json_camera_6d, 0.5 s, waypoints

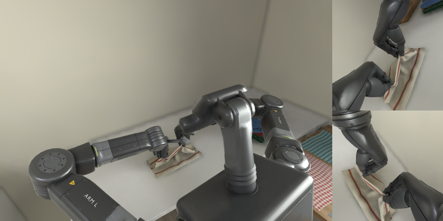R 75 155 874, 2 85 53, -82 -29 50, 0, tips 14 41 125, 22 51 126, 3 48 125, -12 47 122, -27 49 109. L -7 203 838, 5 84 54, -6 55 -83, 0, tips 12 -48 123, 22 -50 125, 1 -51 126, -12 -47 122, -27 -49 109. Base. Camera 675, -5 -86 -51
{"right": {"position": [0.075, 0.155, 0.874], "rotation": [-0.577, 0.442, -0.687, -0.817, -0.293, 0.497], "gripper": 0.000, "thumb": [0.014, 0.041, 0.125], "index": [0.022, 0.051, 0.126], "middle": [0.003, 0.048, 0.125], "ring": [-0.012, 0.047, 0.122], "little": [-0.027, 0.049, 0.109]}, "left": {"position": [-0.007, 0.203, 0.838], "rotation": [0.997, -0.015, -0.078, -0.057, 0.547, -0.835], "gripper": 0.000, "thumb": [0.012, -0.048, 0.123], "index": [0.022, -0.050, 0.125], "middle": [0.001, -0.051, 0.126], "ring": [-0.012, -0.047, 0.122], "little": [-0.027, -0.049, 0.109]}, "base": [0.000, 0.000, 0.000]}

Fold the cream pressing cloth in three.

{"right": {"position": [0.074, 0.159, 0.868], "rotation": [-0.714, 0.392, -0.580, -0.700, -0.379, 0.606], "gripper": 0.000, "thumb": [0.020, 0.078, 0.104], "index": [0.019, 0.028, 0.115], "middle": [0.005, 0.040, 0.120], "ring": [-0.012, 0.047, 0.122], "little": [-0.028, 0.049, 0.109]}, "left": {"position": [0.003, 0.230, 0.843], "rotation": [0.984, 0.046, -0.171, -0.168, 0.544, -0.822], "gripper": 0.000, "thumb": [0.020, -0.078, 0.104], "index": [0.018, -0.028, 0.115], "middle": [0.005, -0.040, 0.120], "ring": [-0.012, -0.048, 0.122], "little": [-0.028, -0.049, 0.109]}, "base": [0.000, 0.000, 0.000]}
